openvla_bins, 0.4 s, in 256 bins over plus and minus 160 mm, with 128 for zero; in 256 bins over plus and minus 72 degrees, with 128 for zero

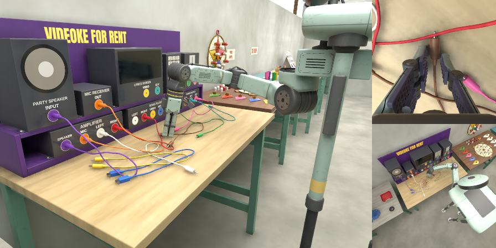R -74 30 1043, -19 94 27, -9 -30 95, 19. Base. Camera 369, 1 -95 -31

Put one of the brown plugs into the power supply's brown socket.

128 128 128 128 128 128 0 128 128 128
